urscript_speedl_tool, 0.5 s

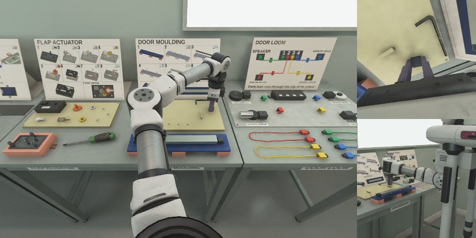R 160 495 595, 0 100 -1, 27 1 96, 25. Base. Head 0 44. Camera 508, 0 69 72, 100 0 0

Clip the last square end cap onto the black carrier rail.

speedl(in_tool([-0.010, -0.044, -0.101, 0.00, 0.00, -0.03]), a=5)
rq_move(255)
set_base([0.000, 0.000, 0.000])
set_head([0.00, 0.00])
